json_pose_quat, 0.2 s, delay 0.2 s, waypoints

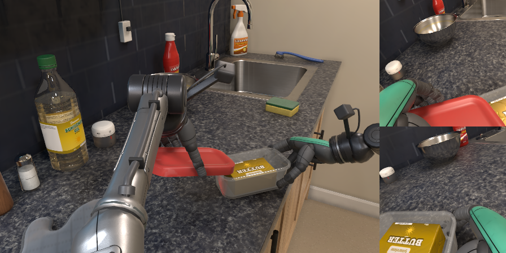R 401 -373 23, 55 56 -61, 70 -71 -1, 69, tips 15 7 124, 24 93 125, 6 89 125, -10 42 56, -22 42 51. L 526 -221 118, -20 -29 -94, -77 64 -3, 94, tips 14 10 124, 21 -96 126, 4 -102 125, -12 -102 122, -28 -105 102. Camera 278 208 429, 45 -77 -45, -87 -49 -3
{"right": {"position": [0.401, -0.373, 0.023], "rotation": [0.173, -0.832, -0.339, -0.403], "gripper": 0.069, "thumb": [0.015, 0.007, 0.124], "index": [0.024, 0.093, 0.125], "middle": [0.006, 0.089, 0.125], "ring": [-0.010, 0.042, 0.056], "little": [-0.022, 0.042, 0.051]}, "left": {"position": [0.526, -0.221, 0.118], "rotation": [0.152, 0.415, -0.892, 0.089], "gripper": 0.094, "thumb": [0.014, 0.010, 0.124], "index": [0.021, -0.096, 0.126], "middle": [0.004, -0.102, 0.125], "ring": [-0.012, -0.102, 0.122], "little": [-0.028, -0.105, 0.102]}}

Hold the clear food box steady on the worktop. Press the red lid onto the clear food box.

{"right": {"position": [0.401, -0.361, 0.025], "rotation": [0.185, -0.821, -0.365, -0.398], "gripper": 0.055, "thumb": [0.016, 0.021, 0.124], "index": [0.024, 0.088, 0.126], "middle": [0.006, 0.081, 0.124], "ring": [-0.011, 0.042, 0.056], "little": [-0.021, 0.041, 0.052]}, "left": {"rotation": [0.151, 0.420, -0.890, 0.091], "gripper": 0.078, "thumb": [0.015, 0.004, 0.125], "index": [0.021, -0.093, 0.126], "middle": [0.004, -0.100, 0.125], "ring": [-0.013, -0.102, 0.122], "little": [-0.028, -0.103, 0.103]}}
